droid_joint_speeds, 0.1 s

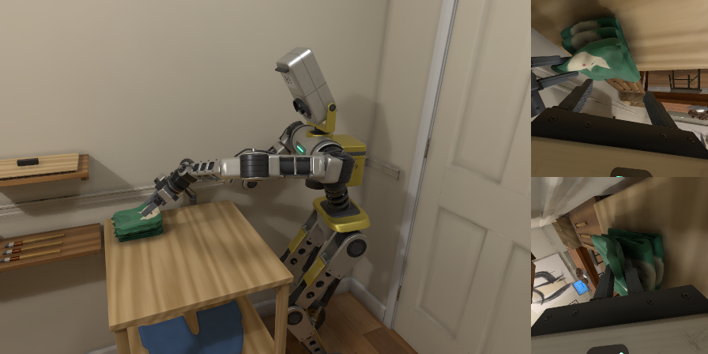R joints 44 2 -18 71 14 -63 94, 686 -97 865, 74 23 -64, -62 -15 -77, 19. L joints 99 14 -115 70 67 -38 -123, 671 24 913, 69 -23 -69, 32 95 0, 88. Torso joints 349. Base. Camera 523 1240 1488, -20 -91 -36, -98 21 2

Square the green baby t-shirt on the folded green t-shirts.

[-0.05, 0.02, -0.02, 0.19, -0.07, -0.19, 0.06, 0.83, 0.06, -0.03, -0.14, 0.01, 0.05, 0.08, 0.08, 0.20, 0.008, 0.000, 0.000, 0.00]
